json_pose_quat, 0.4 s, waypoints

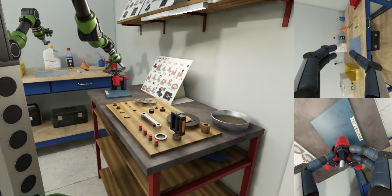R 667 -92 992, 0 0 -100, -23 97 1, 30, tips 0 -24 128, 12 22 129, -12 23 130. L 611 414 1241, 90 33 -30, -29 -10 -95, 30, tips 0 24 145, 12 -23 146, -12 -23 146. Base. Camera -504 -705 1223, 91 29 -30, 31 -95 1
{"right": {"position": [0.667, -0.092, 0.992], "rotation": [0.001, 0.116, -0.993, -0.002], "gripper": 0.030, "thumb": [0.000, -0.024, 0.128], "index": [0.012, 0.022, 0.129], "middle": [-0.012, 0.023, 0.130]}, "left": {"position": [0.611, 0.414, 1.241], "rotation": [0.484, -0.661, 0.465, -0.337], "gripper": 0.030, "thumb": [0.000, 0.024, 0.145], "index": [0.012, -0.023, 0.146], "middle": [-0.012, -0.023, 0.146]}, "base": [0.000, 0.000, 0.000]}

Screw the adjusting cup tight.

{"right": {"position": [0.667, -0.093, 0.992], "rotation": [0.002, 0.561, -0.828, 0.001], "gripper": 0.026, "thumb": [0.000, -0.021, 0.129], "index": [0.012, 0.019, 0.130], "middle": [-0.012, 0.020, 0.131]}, "left": {"position": [0.610, 0.414, 1.241], "rotation": [0.484, -0.660, 0.465, -0.337]}}
